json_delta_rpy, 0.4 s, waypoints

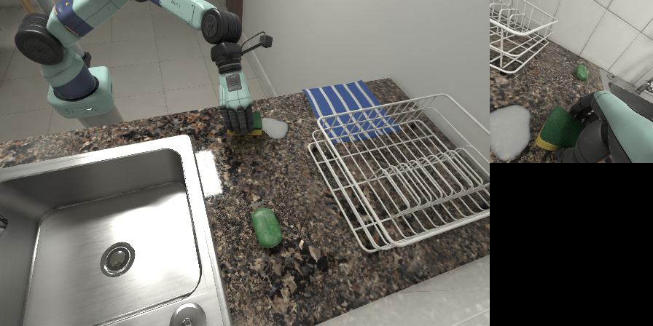R 510 556 960, 16 15 -98, 98 -14 14, 47, tips 16 15 125, 21 77 126, 4 76 125, -13 73 122, -28 74 109. Camera 907 403 1428, -49 20 -85, 29 96 6

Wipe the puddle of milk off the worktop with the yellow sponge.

{"arm": {"position": {"x": -46.5, "y": 95.4, "z": -3.4}, "rotation": {"roll": -0.1, "pitch": -0.1, "yaw": 6.2}, "grip": 0.35, "thumb": {"thumb_x": -1.1, "thumb_y": 4.2, "thumb_z": -0.2}, "index": {"index_x": 0.0, "index_y": -1.0, "index_z": 0.0}, "middle": {"middle_x": 0.1, "middle_y": -1.8, "middle_z": -0.3}, "ring": {"ring_x": 0.3, "ring_y": -1.6, "ring_z": 0.2}, "little": {"little_x": 0.4, "little_y": -0.1, "little_z": 0.0}}}
